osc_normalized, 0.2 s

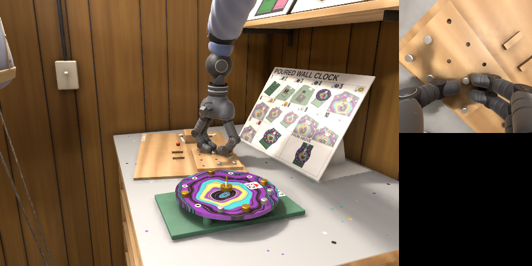R 704 51 23, -1 3 -100, -58 82 3, 15, tips 0 -19 158, 15 19 160, -15 18 160. Camera 384 -804 337, 29 92 -27, 95 -30 0

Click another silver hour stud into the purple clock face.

[0.000, -0.001, 0.000, 0.000, 0.000, 0.000, 0.90, 0.000, 0.031, 0.000, 0.000, -0.028, 0.001, 0.000, -0.025, 0.002]
